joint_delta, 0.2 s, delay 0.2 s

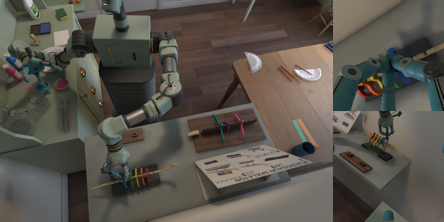R joints -19 40 79 137 -81 91 -127, 266 -362 260, 74 67 -7, 65 -74 -18, 142, tips 0 -82 147, 71 41 147, -71 41 147. L joints 103 6 -100 72 -143 93 -36, 699 16 169, 64 13 -76, 20 -98 0, 3, tips 0 13 146, 3 -4 145, -8 -4 144. Torso joints 375. Base. Camera 796 158 1017, -43 6 -90, 3 100 5

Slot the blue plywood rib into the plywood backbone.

L500504500505500500501497t500491495i491507493m508504496 B500500500
